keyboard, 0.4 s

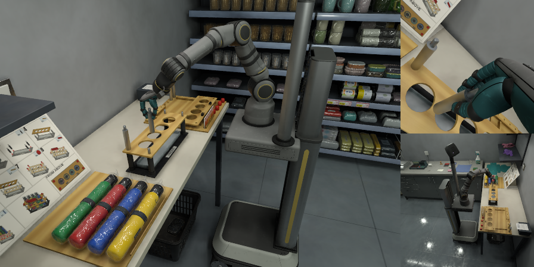R -199 457 916, 0 100 0, -92 0 39, 12, tips 13 25 105, 18 51 106, 4 50 105. Base. Camera 1524, -1 51 86, 100 2 0

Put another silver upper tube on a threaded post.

> d1 f11 s58 x12
